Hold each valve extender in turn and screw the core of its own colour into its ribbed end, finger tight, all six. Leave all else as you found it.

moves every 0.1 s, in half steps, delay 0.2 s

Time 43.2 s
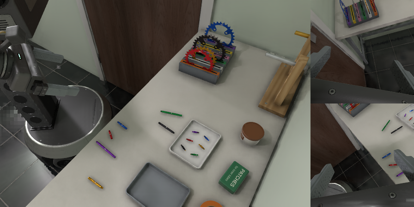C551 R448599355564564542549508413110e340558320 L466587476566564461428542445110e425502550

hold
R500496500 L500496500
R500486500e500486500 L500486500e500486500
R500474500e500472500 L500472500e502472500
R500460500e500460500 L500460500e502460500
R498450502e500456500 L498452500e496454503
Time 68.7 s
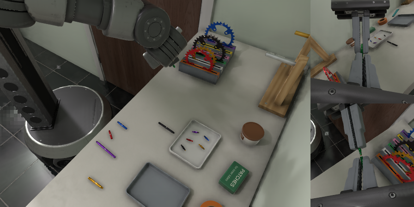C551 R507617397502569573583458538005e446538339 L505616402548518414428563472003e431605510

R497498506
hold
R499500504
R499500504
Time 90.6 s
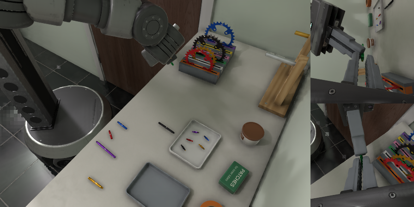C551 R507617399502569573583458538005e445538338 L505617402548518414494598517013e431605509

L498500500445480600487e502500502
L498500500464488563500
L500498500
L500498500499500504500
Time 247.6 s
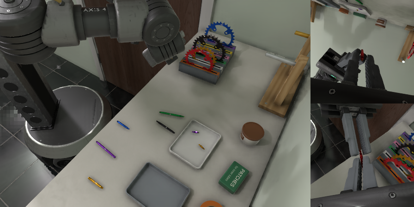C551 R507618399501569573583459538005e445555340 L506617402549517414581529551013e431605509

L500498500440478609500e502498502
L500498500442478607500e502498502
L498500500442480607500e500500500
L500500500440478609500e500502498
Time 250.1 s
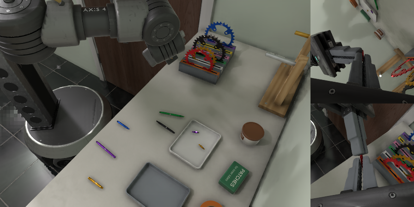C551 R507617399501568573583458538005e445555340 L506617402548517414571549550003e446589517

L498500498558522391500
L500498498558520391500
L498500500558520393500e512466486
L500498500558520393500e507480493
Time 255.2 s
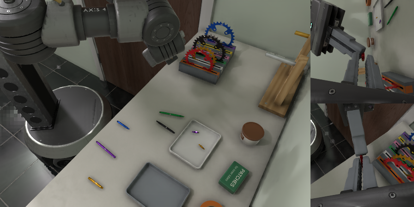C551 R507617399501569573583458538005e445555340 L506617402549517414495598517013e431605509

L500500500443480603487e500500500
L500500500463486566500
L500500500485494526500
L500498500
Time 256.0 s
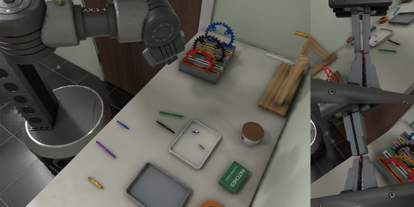C551 R507617399501569573583458538005e445556340 L506617402548518414428564473003e430605509

R498500500500500500508
hold
hold
R502502502
R505508503
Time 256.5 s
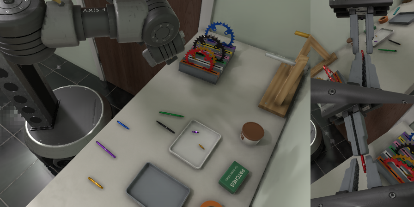C551 R507618399501568573583458538013e445556340 L506617402549518414428564473003e430605509

R503508506500500500487
R501506504
hold
hold
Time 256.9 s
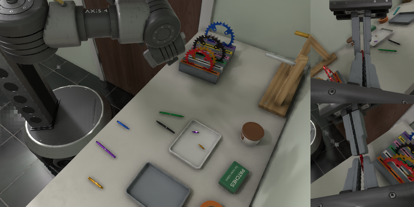C551 R507619399501568573583458538006e445556341 L506618402549518414428564473003e430605509

R500500500
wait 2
L500498500522508457500
L500498500545518413500
L500498500556522393500
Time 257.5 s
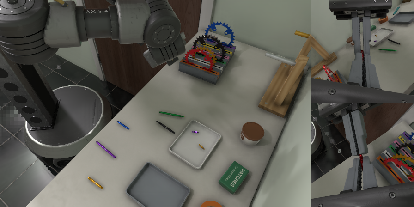C551 R507619399501568573583458538005e445556341 L506618402549518415429566474003e431605509

L500498500558522395500
L498498500558520393500
L498498500556522393500
L500498500556522395500e538456513
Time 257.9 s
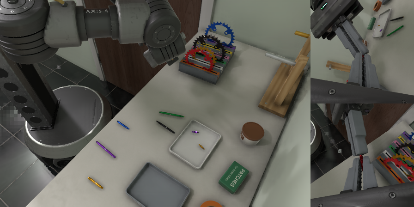C551 R507619399501568573583458538005e446556341 L506618402549518414494598517003e438599514

L500498500558522393500
L500498500558520393500
L498498500556520395500e532450500
L498496498558522393500
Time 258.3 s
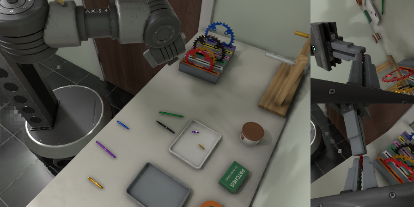C551 R507619399501568573583458538005e446556341 L506618402548517414557569546003e444592516

L500496498558522393500
L498498498556522395500e522448485
L498498498556522395500
L500498500556522393500e512462484
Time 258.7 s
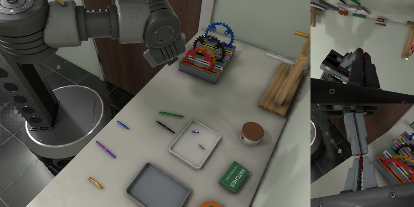C551 R507619399501568573583458538005e446556341 L506618402548517414588488547003e450582516

L500498500556522393500e505484491
L498498500556520395500e502496498
L498498500556520393500e500500500
L498498498556522393500e500500500
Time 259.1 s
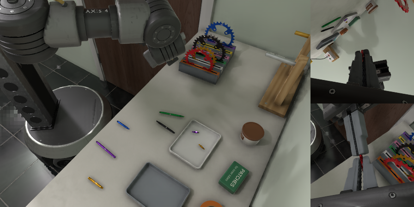C551 R507619399501568573583458538005e446556341 L506618402547517414547412508003e453574513

L500498498558522393500e500498500
L500498498558522393500e500498500
L498498500558522393500e500502502
L498498500556522393500e500502500
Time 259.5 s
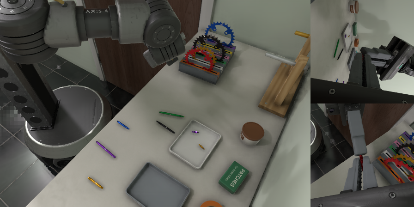C551 R507619399501568573583459538005e446556341 L506618402548518414473410466003e453573512

L498498500556522391500e500502498
L500498500556522393500e500502498
L500498500556522395500e498504502
L500498500558522391500e500502498
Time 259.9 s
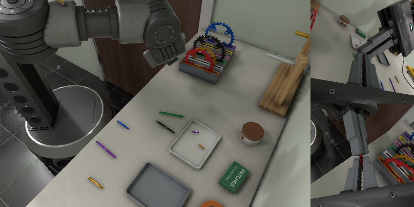C551 R507619399501568573583459538005e446556341 L506618402548518414422464449003e453573512

L500498500556522393500e498504500
L500498500558522393500
L500498500558522393500e504478487
L500498500558522391500
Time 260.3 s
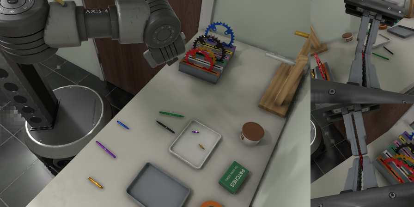C551 R507619399501568573583459538005e445556341 L506618402548518414419547464003e453574512

L498500500553520400500
L500500500534512437500
L500500500513504476500
hold
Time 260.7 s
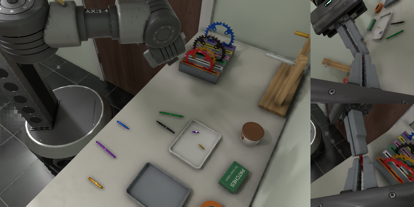C551 R507619399501568573583458538006e445556341 L506617402549517414481598509003e454567507

hold
L500500502500500500517
hold
hold
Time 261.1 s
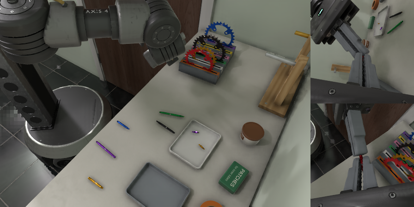C551 R507619399501568573583458538005e445556341 L506617402549517414485598511003e454566507

hold
R500500498
R502504484
R501508464500498498500
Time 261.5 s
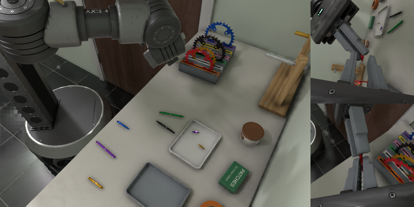C551 R507619399501568573583458538005e446556341 L506618402549517414485598511020e454566507

R490512443495492491500
R476516431487482480500 L498498500497500505500
R464518428476462461500 L495496505482494533500
R459518439466442446500 L491494507466488563500
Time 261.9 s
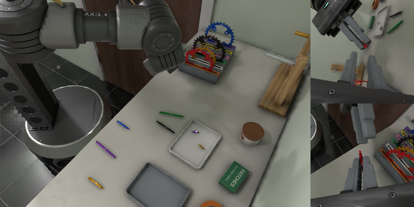C551 R506622389502571570577454545005e443554339 L506618402549517414484598510020e454567508

R460514447458428441500 L491494509455482585500
R463514453456422441500 L493494509448482594500
R466514456455418448500 L497496506446482596500
R464514458456416456500e481470480 L497498505448482596500
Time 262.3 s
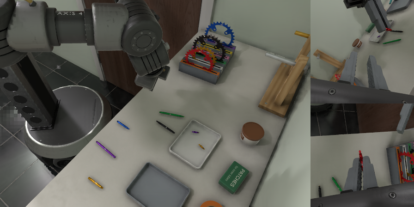C551 R498625377505586550525450583005e435549330 L504616403549518414436574479020e454573515

R464514460454412462500 L496498503448480596500
R464514460453408468500 L496498503448480596500
R465514462450408475500 L498498502448480596500
R465514462451408480500 L498498502448480594500
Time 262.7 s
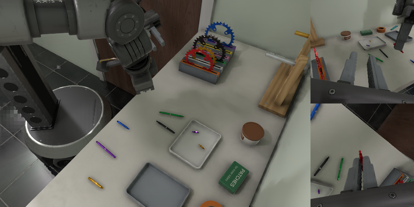C551 R491628368508597525457481588005e431544327 L504616404548518414413505452020e450583520

R463518463450406489500 L498500502448480594500
R462518461449406497500e511490507 L498498502448482594500
R462520461450408503500e515490510 L498498502448482594500
R458522459449408509500e520488513 L498498502446480596500
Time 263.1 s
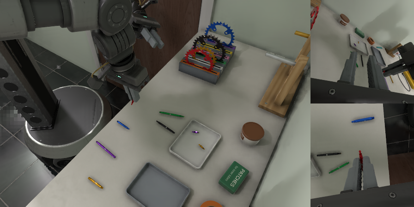C551 R484631361512599500414510550005e431543327 L503616404548518414436441451020e446591521

R451528454450410517500e523492517 L498498500446480596500
R447534449452418521500 L498498500448482596500
R447544449466444517500 L498500502448482596500
R449552454483472508500 L498498500448480594500
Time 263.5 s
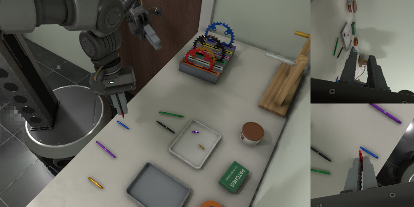C551 R475636352513595472402509483005e434540329 L503616404548517414498402479020e439600519

R463552467494490503500 L498500500453482587500
R477542481 L498498500461486572500
R491528495 L500500502476492544500
R500512500500502500510
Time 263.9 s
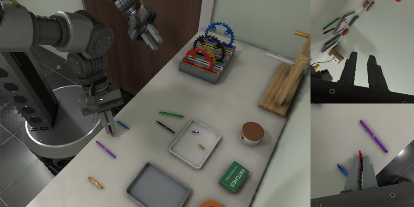C551 R466647343514592464407500463005e432545327 L503615404547517414558420516020e431607514

R500504502500500500508 L502500500498500502500
L500498500
hold
R500500500
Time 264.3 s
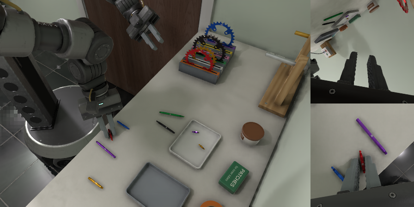C551 R466649343514592464407500463013e431547327 L503615404547517414567430523020e428608512

hold
hold
L500500500
hold
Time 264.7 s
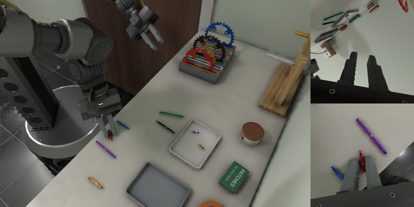C551 R466649343514592464407500463013e431547327 L503615405547517414567430523020e428608512

R502496500
R512478500
R528460500500498500500
R559450500502484500500
R585454501502466500511
R609462499502446498500
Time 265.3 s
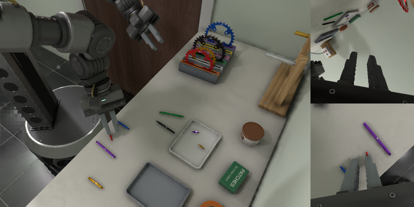C551 R470644343515592464408500462013e431545327 L503615404547517414567430523020e429608512

R625472499501430496500
R631482496499420492500
R631490498496418488500
R631500498492420487500e523506517
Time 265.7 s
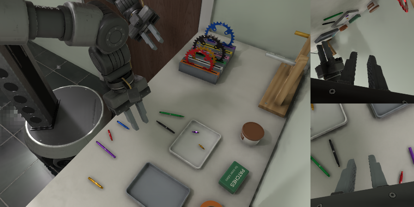C551 R496637343531592477436502423024e432542327 L503615404547517414567430523020e429608512

R625508499490430485500e536508527
R611518499492448487500
R587526500495468491500
R559532500497484494500
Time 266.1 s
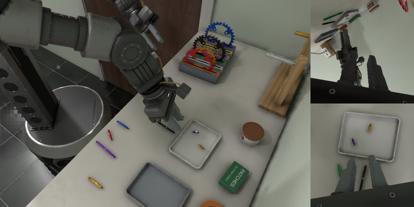C551 R519637343546588490477501403024e436543331 L503615404547517414567430523020e428608512

R536532499
R516520500
R504508501
hold
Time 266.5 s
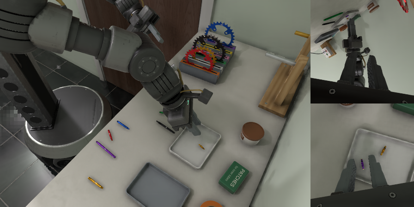C551 R530644343549587494487500401024e444548338 L503616404547517414567430523020e428608512

hold
R502506502500500500489
R506512501
R508516501
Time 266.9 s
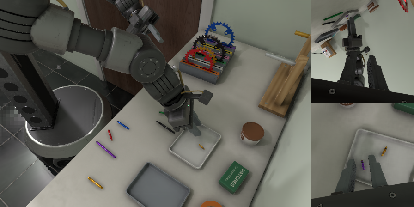C551 R531644343549587493487500401024e445549339 L503615404547517414567430523020e428608512

R506514501
R504510501
R502506502
hold
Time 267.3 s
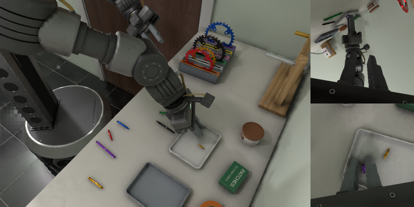C551 R532647343549587494487500401013e446552341 L503615405547517414567430523020e428608512

R498502500
R498500500500500500487
hold
hold
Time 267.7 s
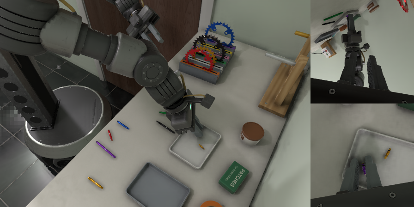C551 R532648343549587494487500401013e446552341 L503615405547517414567430523020e428608512

R500500500
hold
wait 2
R495474509 L500502502492496517500
R491448519500504498500 L503506504484494530500e498502500
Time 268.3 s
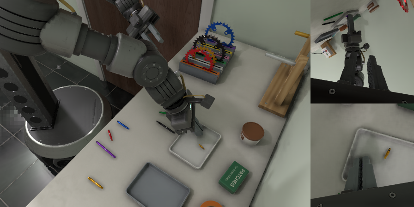C551 R532648343549587494487500401004e446552341 L503615404547517414567430523020e428608512

R479428539505516495500 L503504504485494524500
R468424561515530492500
R459426582526550486500
R452432595534568483500e488476485
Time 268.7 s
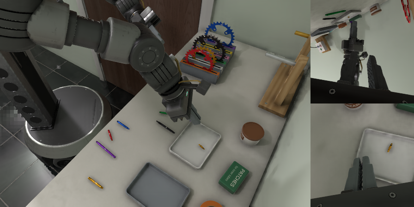C551 R528635350552585492476505403004e442545336 L504616405548517414576443531020e428608511

R450440604541578478500e502484498
R450446608543578476500e516500514
R454458603539568476500e532508528
R457466599535560479500e551504548
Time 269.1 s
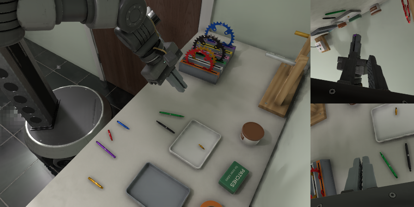C551 R519624368557581487440531427004e440542334 L504616405548517414576442531020e428608511

R458474594530546484500e559496561
R464480590521530489500e567476574
R470490577509516495500e567464580
R480496559502508498500e555464575
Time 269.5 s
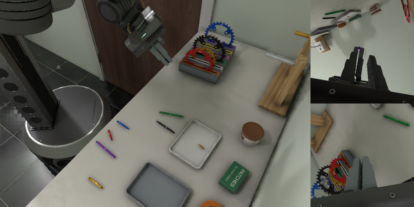C551 R509616390563576484424555465004e451541346 L504616405548517414576442531020e428609511

R487500536e533474550 Le505496503
Re515488524 L498500498
hold
hold
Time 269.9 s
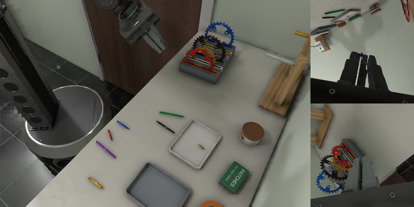C551 R506616398563575482424557468004e459536356 L503617405548517414576442531020e428608512

hold
hold
hold
R500500502 L500498502
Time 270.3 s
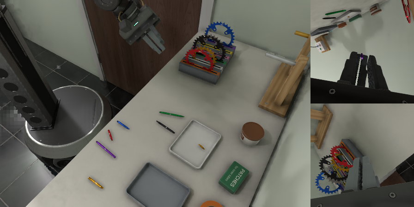C551 R506616398563575482424556468004e459536356 L503616405548517414576442531020e428608512

hold
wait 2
L503502494500500500493
L506504487
L506504487
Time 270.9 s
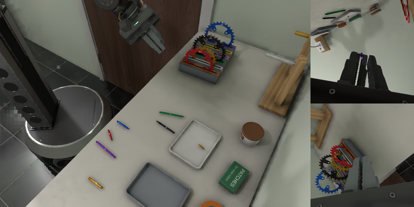C551 R506616398563575482424556468004e459536357 L503616405548517414576442531020e428608512

L507504489e511486494
Le514488498
L502500498
hold
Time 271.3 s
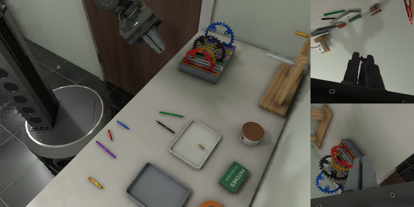C551 R506616398563575482424556468004e459536357 L505617402548517414576442531013e430606510

hold
L500498500500500500487
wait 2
L500500500
hold
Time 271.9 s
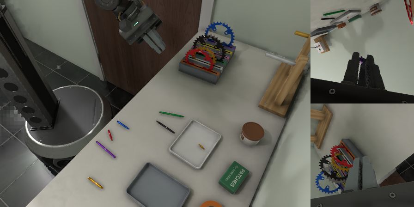C551 R506616398563575482424556468004e459536357 L505617402548517414576442531013e431605510

hold
hold
hold
R498500500500500500510
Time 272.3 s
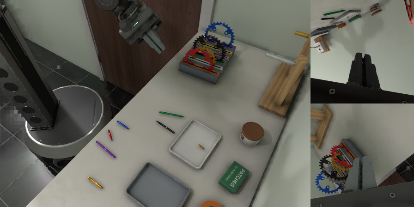C551 R506616398563575482424557468004e459536357 L505617402548517414576442531003e431605510

R498500500500500500509
hold
hold
hold
hold
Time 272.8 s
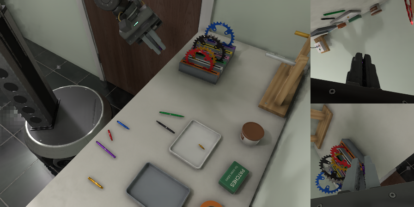C551 R506616398563575482424557468013e459536357 L505617402548517414576442531003e431605510

R498496488e490490489
R495492462e475476463 Le504498501
R485492433498498502500e455480436
R469498409495496505500e434492414
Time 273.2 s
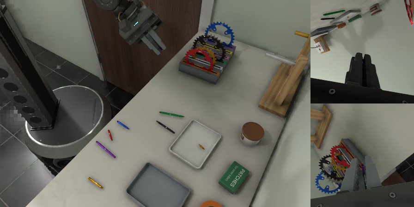C551 R506616397563575482424556468013e459535356 L505617402548517414576442531003e431606510

R452514398487490512511e423508410 L496502499491498519500
R442520389480484517500e409512407 L498498498475490550500e497502496
R436528388475478522500e406514414 L498496498458484576500e498502498
R430534388471474524500e405516426 L498496498450482590500e500500500
